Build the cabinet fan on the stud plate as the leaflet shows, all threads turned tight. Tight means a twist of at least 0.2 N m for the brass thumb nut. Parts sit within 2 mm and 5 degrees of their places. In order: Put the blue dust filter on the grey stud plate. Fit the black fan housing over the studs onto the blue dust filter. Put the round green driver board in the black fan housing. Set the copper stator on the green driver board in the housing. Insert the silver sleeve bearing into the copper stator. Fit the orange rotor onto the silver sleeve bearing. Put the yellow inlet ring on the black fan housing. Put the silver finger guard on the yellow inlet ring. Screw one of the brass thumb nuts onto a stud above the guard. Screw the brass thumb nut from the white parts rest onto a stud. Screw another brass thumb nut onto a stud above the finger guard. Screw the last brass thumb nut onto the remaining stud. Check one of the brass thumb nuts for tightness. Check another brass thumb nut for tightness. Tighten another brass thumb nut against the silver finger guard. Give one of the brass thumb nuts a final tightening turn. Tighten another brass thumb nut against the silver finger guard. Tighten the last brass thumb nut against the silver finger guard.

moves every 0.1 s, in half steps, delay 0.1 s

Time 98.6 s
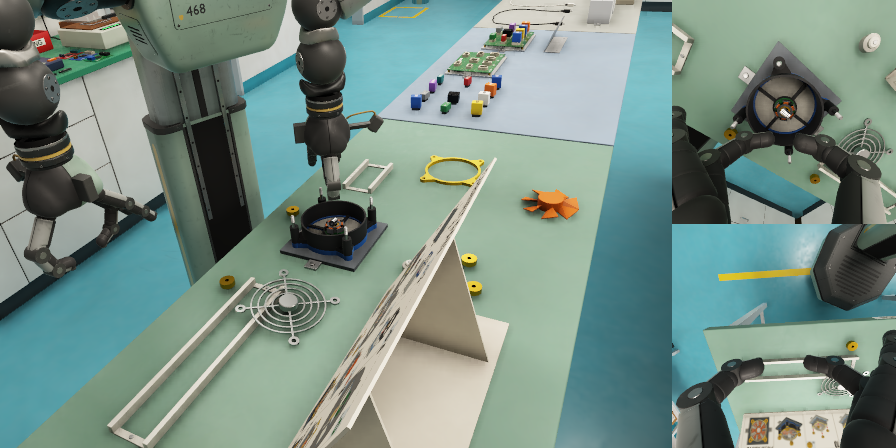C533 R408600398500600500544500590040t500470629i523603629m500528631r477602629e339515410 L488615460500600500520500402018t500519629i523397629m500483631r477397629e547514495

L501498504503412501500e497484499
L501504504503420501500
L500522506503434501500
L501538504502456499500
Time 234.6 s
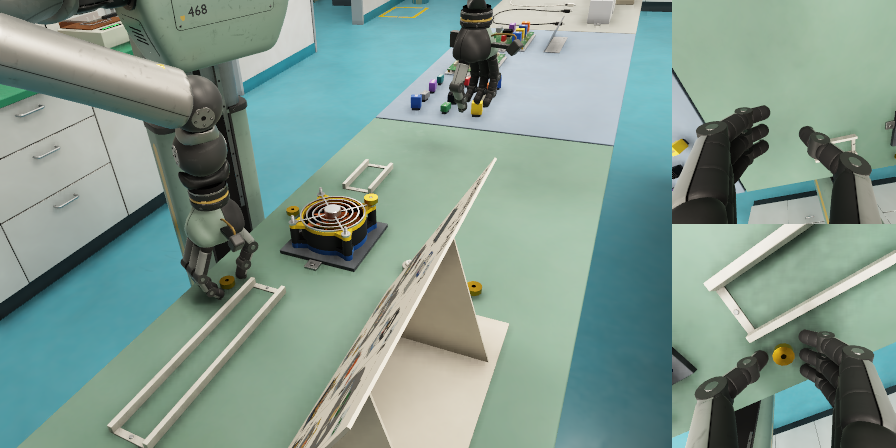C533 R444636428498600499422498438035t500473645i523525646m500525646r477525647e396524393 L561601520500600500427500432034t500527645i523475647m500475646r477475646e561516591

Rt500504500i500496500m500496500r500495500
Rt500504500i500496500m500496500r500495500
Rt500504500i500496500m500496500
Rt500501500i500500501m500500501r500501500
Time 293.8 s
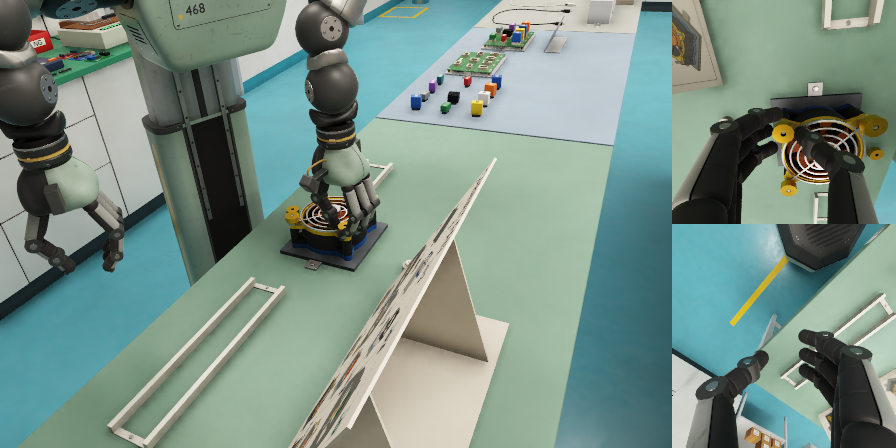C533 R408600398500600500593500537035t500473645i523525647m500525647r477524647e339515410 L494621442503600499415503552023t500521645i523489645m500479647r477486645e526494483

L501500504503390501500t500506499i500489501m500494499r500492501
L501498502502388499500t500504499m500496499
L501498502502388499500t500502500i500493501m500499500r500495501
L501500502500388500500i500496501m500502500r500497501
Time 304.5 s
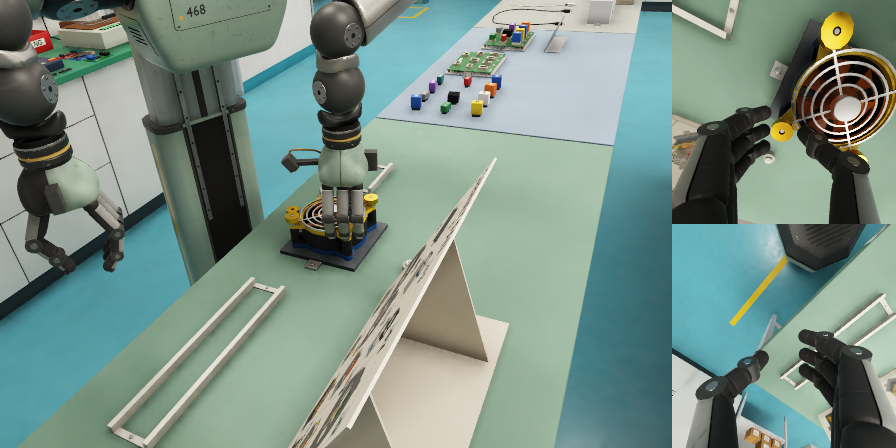C533 R408600398500600500593500537035t500473645i523525647m500525647r477524647e339516410 L494621442500600497504503600031t500525645i523477646m500476647r477477646e544523492

L499500503500434500500
L500500504500476500500
hold
hold
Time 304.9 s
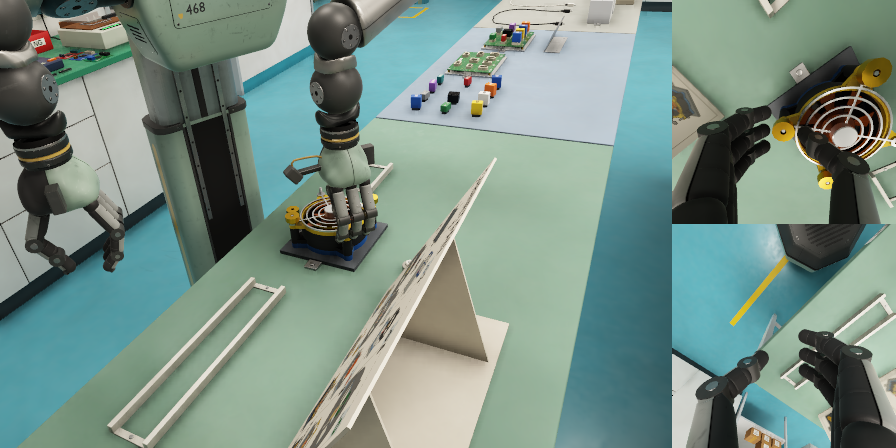C533 R408600398500600500593500537035t500473645i523525647m500525647r477524647e339515410 L494621442501600497465504593031t500525645i523477646m500476647r477477646e544524491

Lt500498500i500501500m500503499r500501500
Lt500495500i500505500m500506499r500504500
hold
Lt500495500i500505500m500504500r500504500
Lt500495500i500505500m500499500r500504500
Lt500499500r500504500
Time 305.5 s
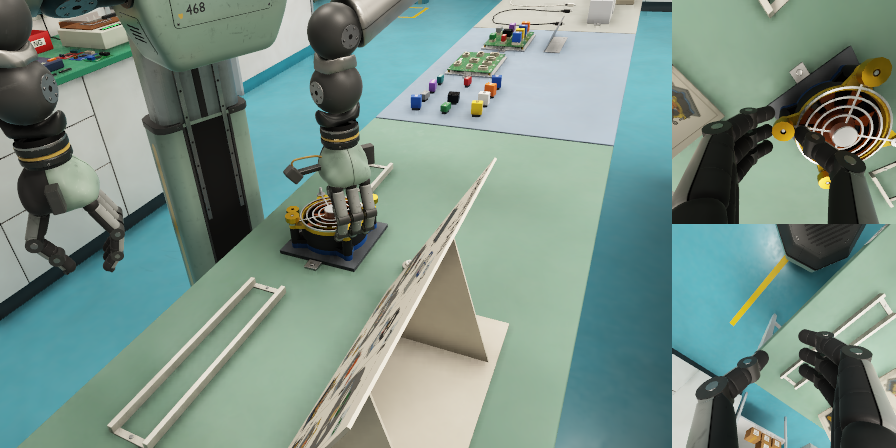C533 R408600398500600500593500537035t500473645i523525647m500525647r477524647e339515410 L494621442501600497465504594023t500521645i523481646m500480646r477481646e544524491

Lt500495498i500502499m500503499r500501499
Lt500490496i500503499m500506499r500503499
L500498500500504500500t500489495i500503498m500507498
L500498500500520500500t500489496m500507498r500503499e496488495
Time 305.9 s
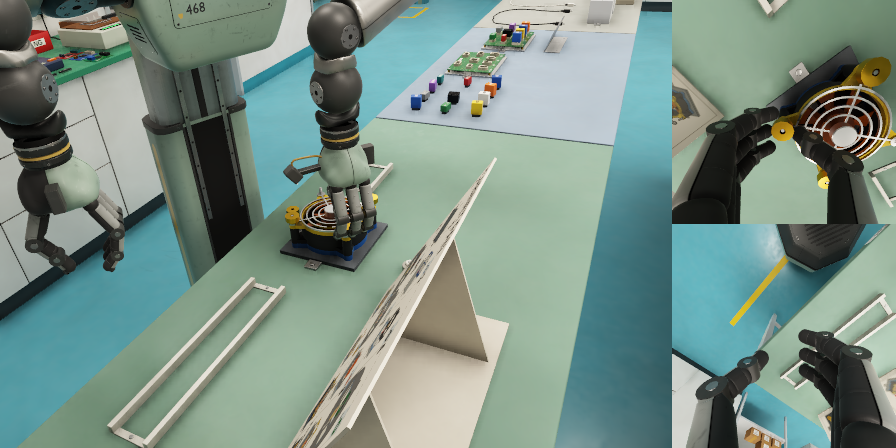C533 R408600398500600500593500537035t500473645i523525647m500525647r477524647e339515410 L494621442501600497465503594020t500518644i523485646m500480646r477484645e544524491

L500498500500540500500t500488495i500503499m500508498r500503499
L500496500498572501500t500486494i500503499m500509497r500503498
L500496500498598501500t500485494i500504499m500511497r500504499
L500496500498610501500t500484493m500512496r500504499e494472496
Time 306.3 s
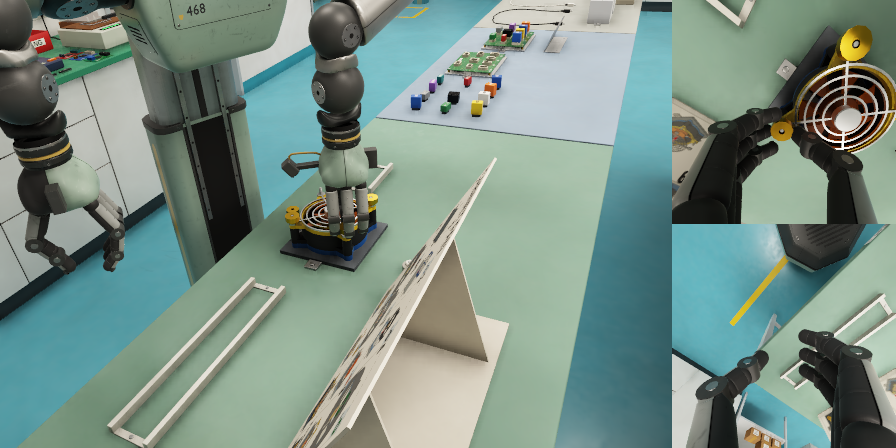C533 R409600398500600500593500538035t500473645i523525647m500525647r477524647e339515410 L495622442500600497504503600019t500516644i523489644m500480646r477488644e544522491

L497496499498612501500t500486494m500513496
L496496500498614501500t500486494i500503499m500515495r500503499
L494496502498610501500t500487495i500502500m500515496r500501500e491472495
L494496502498612501500t500488495i500501500
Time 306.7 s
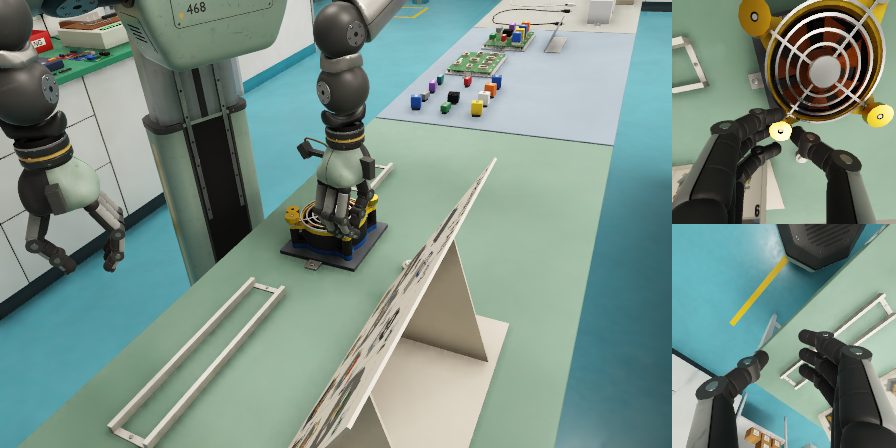C533 R409600398500600500593500537035t500473645i523525647m500525647r477524647e339515410 L495622441498600498576503565018t500515643i523492644m500479647r477491643e543516491

L495496504498612501500t500489496r500499501e483468490
L493496505498614501500t500491497i500499501m500512497r500498501
L494496507500612500500t500492497i500498501m500511497r500498501
L497498508500614500500t500492497i500497501m500510497r500497501e474470484
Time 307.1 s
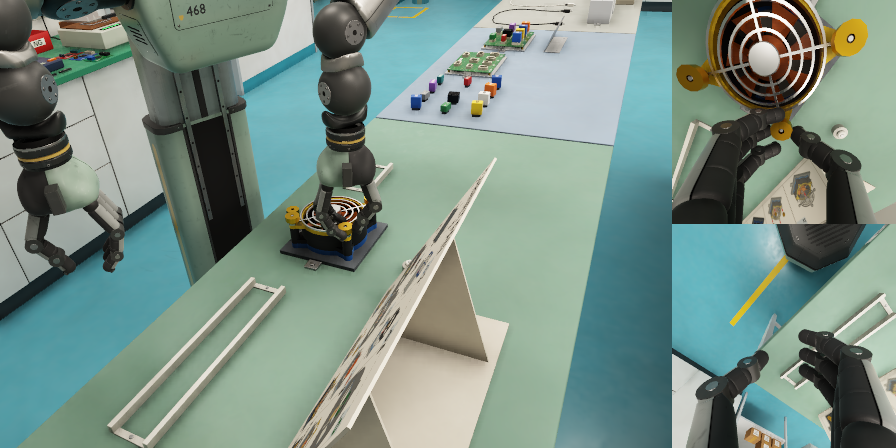C533 R408600398500600500593500537035t500473645i523525647m500525647r477524647e338515410 L495622441497600499599503488019t500516644i523491644m500479647r477490644e540509489

L497498508500610500500t500493498m500509497
L497498510500610500500t500494498i500498501r500497501
L499498509500614500500t500495498i500498501e465470482
L501498508497612499500e468472485
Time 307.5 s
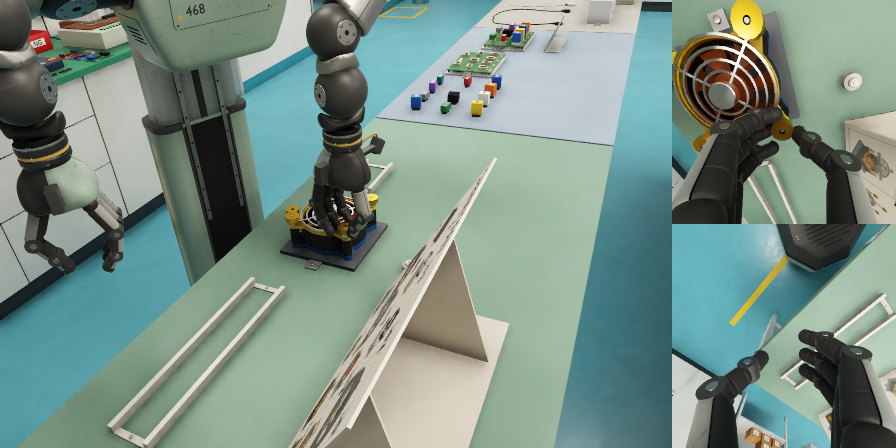C533 R408600398500600500593500537035t500473645i523525647m500525647r477524647e339515410 L494622441497600502559504419019t500517645i523489645m500480647r477488645e535503486

L503498507497610499500m500508498e478486489
L505498507499612498500e488500492
L504498505499614498500e488500492
L506498504497610499500t500493498e494500496
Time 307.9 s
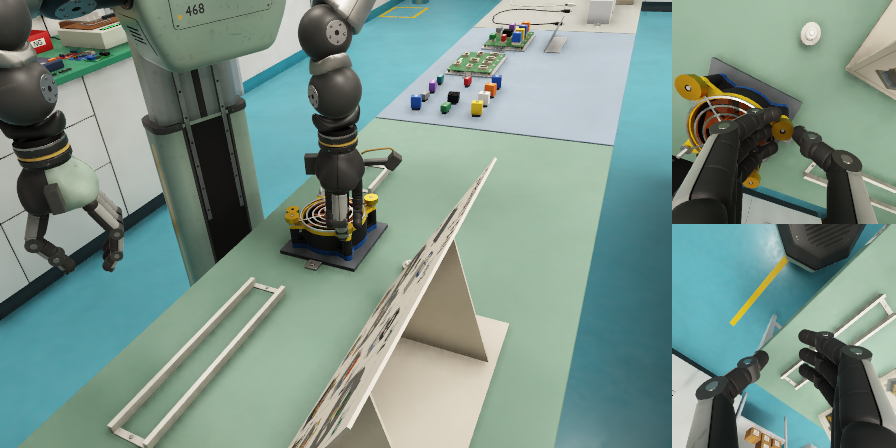C533 R408600398500600500593500537035t500473645i523525647m500525647r477524647e339515410 L493622441500600504480504402020t500518645i523488646m500480647r477487645e530500484

L506498504497610499500e495496498
L505498502497612499500e495498498
L504498500497612499500e492494497
L506498500497610499500e495496498
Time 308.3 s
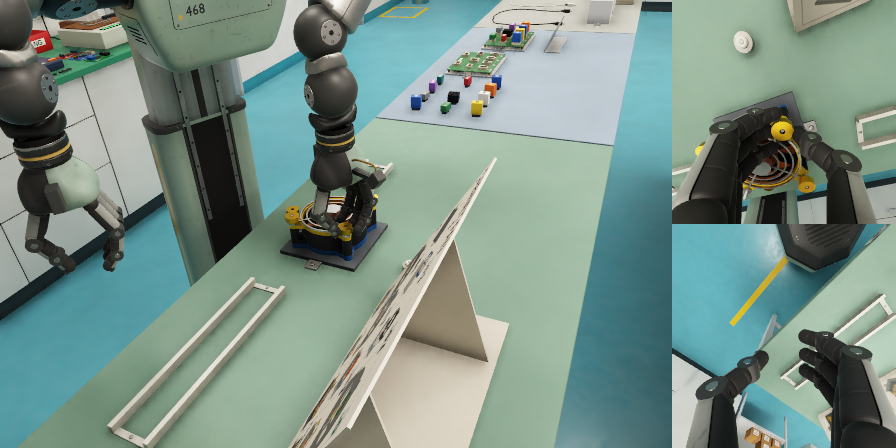C533 R408600398500600500593500538035t500473645i523525647m500525647r477524647e339515410 L493622442502600502415503447019t500517645i523488646m500480647r477487645e529499483

L506498498497612499500t500495498i500499500
L504498499497612499500e498494501
L503496497497612499500m500507497r500499500
L501498497496610501500
